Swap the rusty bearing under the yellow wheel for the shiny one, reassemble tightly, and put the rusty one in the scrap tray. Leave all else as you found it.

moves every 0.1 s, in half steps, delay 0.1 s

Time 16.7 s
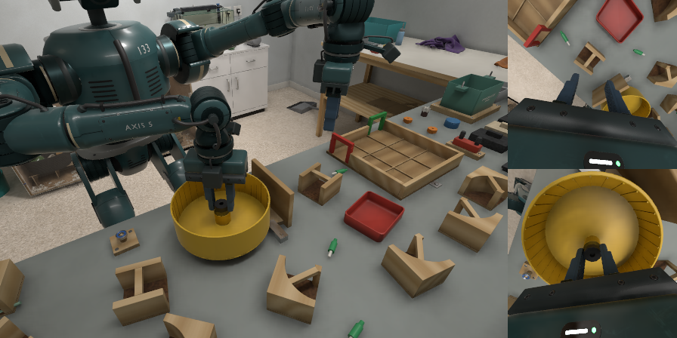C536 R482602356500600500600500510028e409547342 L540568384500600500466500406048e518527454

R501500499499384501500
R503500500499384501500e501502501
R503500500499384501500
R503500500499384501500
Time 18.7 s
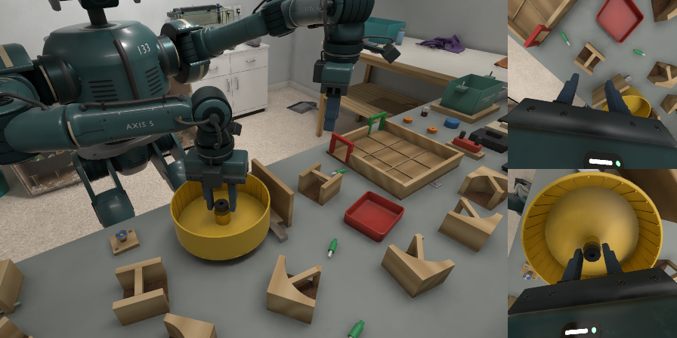C536 R482602356500600500595500468036e409547342 L540568384500600500466500406048e518527454

R500500500500616500500
R500500500499616499500
R500500500499616499500
R500500500501614499500e500494500
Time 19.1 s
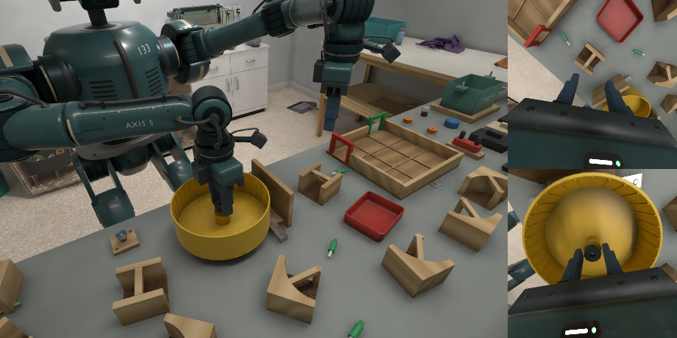C536 R482602356500600499539500408036e409546343 L540567384500600500466500406048e518527454

R500500500501614499500
R499500499500616500500
R500500500500616500500e499492501
R500500500500614497500
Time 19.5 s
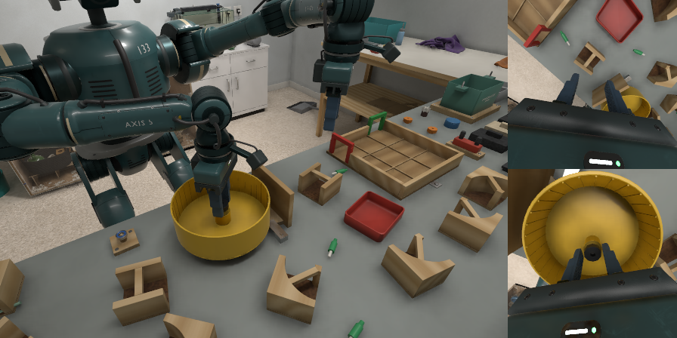C536 R482602356500600500458500409036e409545343 L540568383500600500466500406048e518527454

R500498500500600497486
R500500500500522500500
R500500500500440503500e503498503
R501500501501394501500
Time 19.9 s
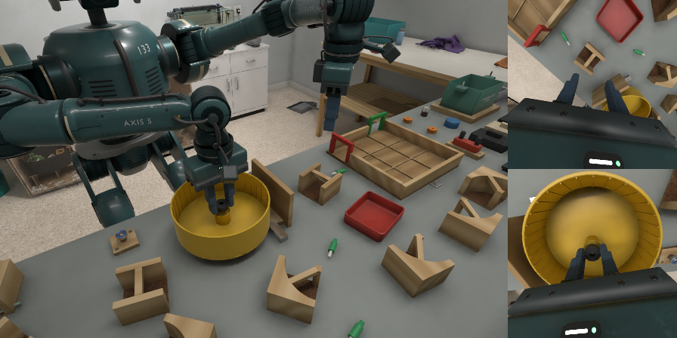C536 R482601356500600500421500438027e409545343 L540568384500600500466500406048e518527454

R501500501500384500500
R501500501499384501493
R501500501499384501504e501500501
R501500501499386501500
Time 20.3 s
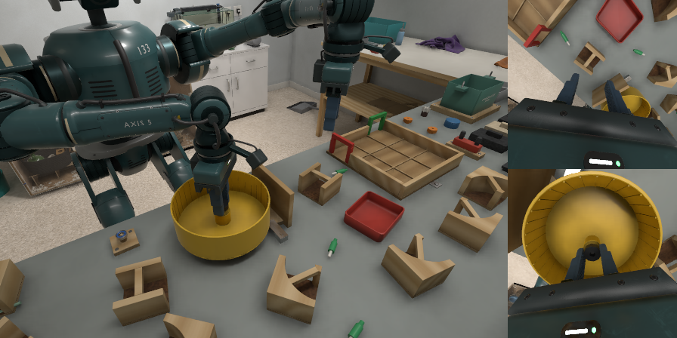C536 R482601356500600500499500400027e409546343 L539567383500600500466500406048e518527454

R501500501499382501500
R501500501499384501500
R501500501499386501500e500504500
R501500501500384503500
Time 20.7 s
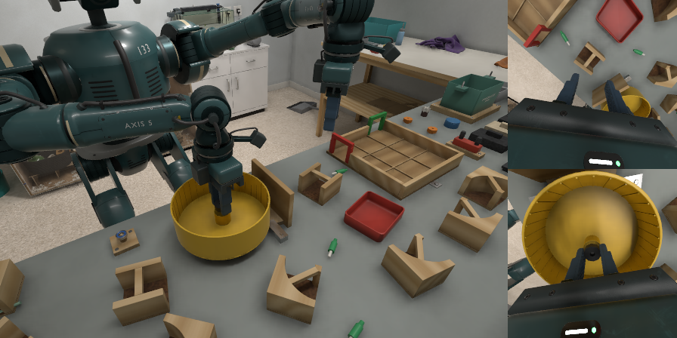C536 R482601356500600500566500425027e409547342 L539567383500600500466500406048e518527454

R501500501500384503500e503498503
R501500501499384501500
R501500501500386500500
R501500501500384503500e501504501
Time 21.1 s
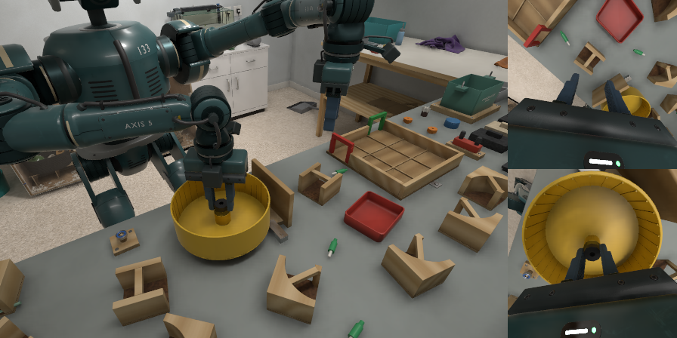C536 R482601356500600500600500509027e409548342 L540568384500600500466500406048e518527454

R501500501500382503500
R501500501499384501500
R501500501499384501500e501500501
R501500501499386501500
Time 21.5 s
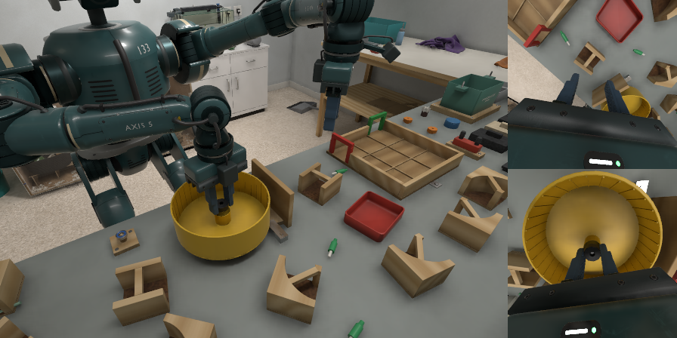C536 R482601356500600500559500581027e409548342 L539568383500600500466500406048e518527454

R501500501499392501500
R501500501499428501500
hold
R501500501500496500500
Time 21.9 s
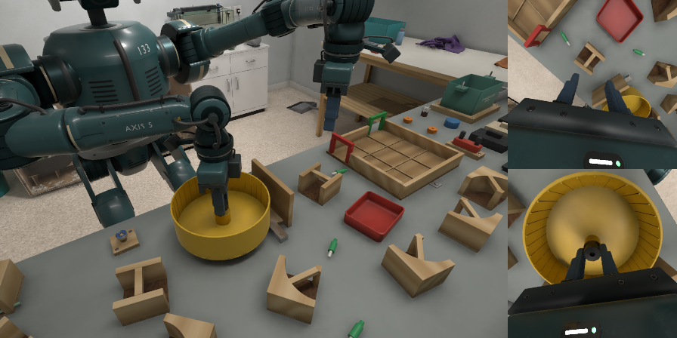C536 R482601356500600500502500600027e409549342 L540568383500600500466500406048e518527454

hold
hold
R501500501500546500510e501494501
R501500501500594500509
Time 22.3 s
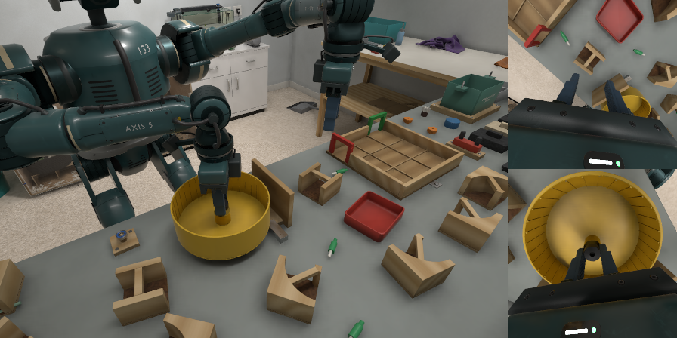C536 R482601356500600500513500599031e409549342 L539567383500600500466500406048e518527454

R500500500499614499500e501490501
R500502500499614499500
R500500500500616500500
R500500500501616499500
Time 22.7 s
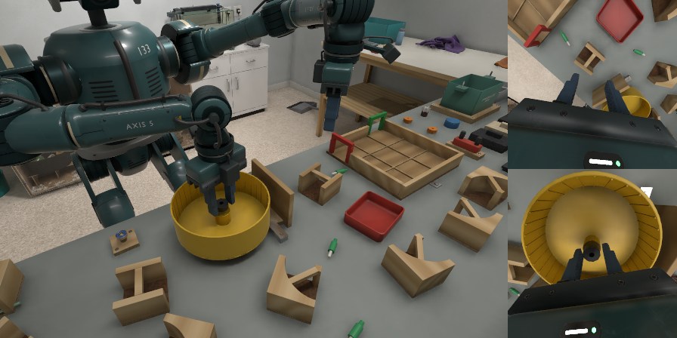C536 R482601356500600500575500566036e409548343 L540568384500600500466500406048e518527454

R500500500501616499500e500492500
R499500499500616500500
R500498500499614499500
R500502500499614499500
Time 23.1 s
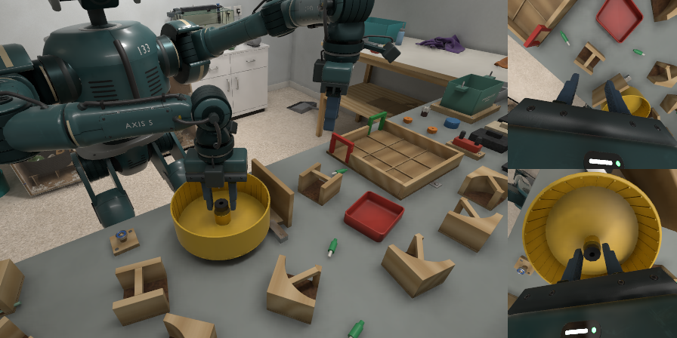C536 R482601356500600500599500487036e409547343 L539567384500600500466500406048e518527454

R500500500501614499500e500496500
R500500500501616499500
R500500500500616500500
R500500500500616500500e503492503
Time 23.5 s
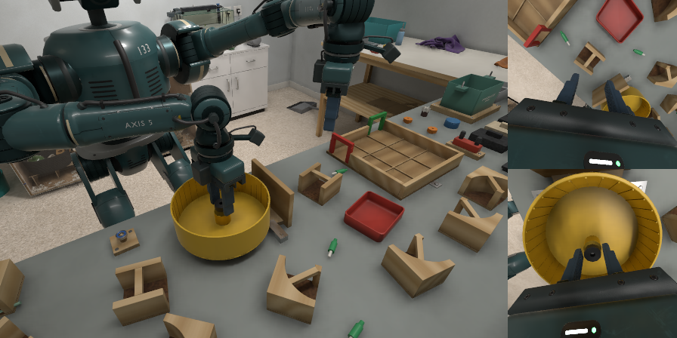C536 R482601356500600500557500418036e409546343 L540568384500600500466500406048e518527454

R500500500501614499500
R500498500500614497500
R499500499500614500500
R501500499500616500500e503492503
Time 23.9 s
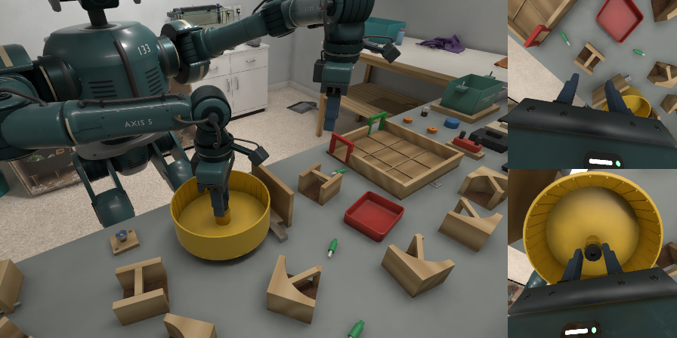C536 R482601356500600500477500403036e409546343 L540568384500600500466500406048e518527454

R500500500500614500500
R500500500499600499486
R500502500500524500500
R500500500500438500500e500498500
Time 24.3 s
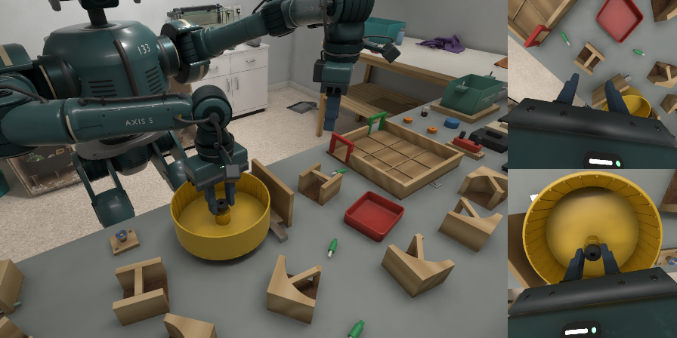C536 R482601356500600500421499438028e409545343 L539567383500600500466500406048e518527454

R501500501500394500500
R501500501501384501500
R501500501501384501492e499508499
R500500500500384500500
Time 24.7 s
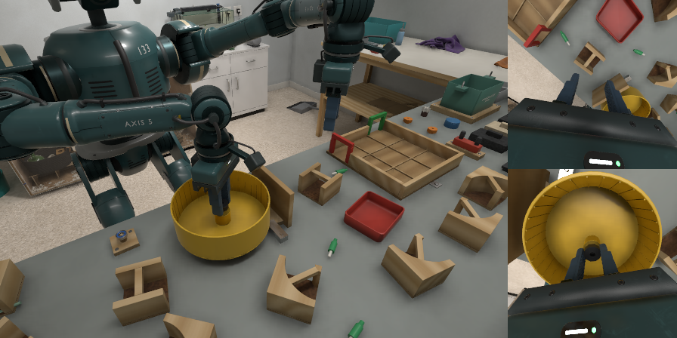C536 R482601356500600500489500401028e409546343 L539567383500600500466500406048e518527454

R500500500500386500500e499502499
R500500500499386501500
R501500501499384501500
R501500501499384501500e501500501
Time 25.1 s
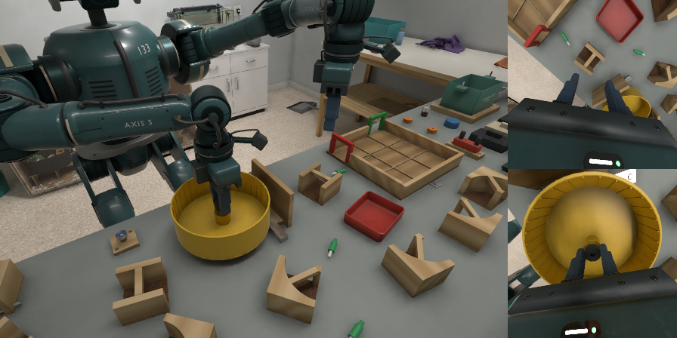C536 R482601356500600500566500425028e409547343 L540568384500600500466500406048e518527454

R500500500499384501500
R500500500499384501504
R500500500500384500500
R500500500500386500500e499498499
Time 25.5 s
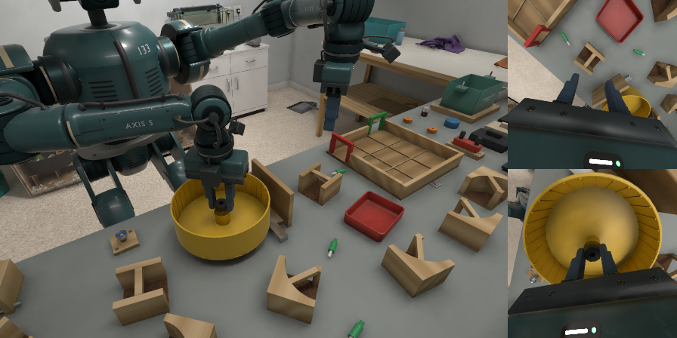C536 R482601356500600500600500499027e409548342 L539567384500600500466500406048e518527454

R501500499499384501500
R501500499499384501500
R503500500500384503500
R503500500500384503500e503500503
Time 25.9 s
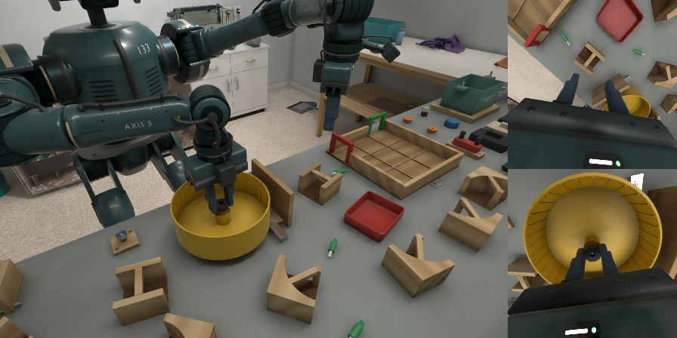C536 R482601356500600500567500574027e409548342 L539567383500600500466500406048e518527454

R503500500499386501500
R503500500500392500500
R503500500500430500500
R503500500499472501500
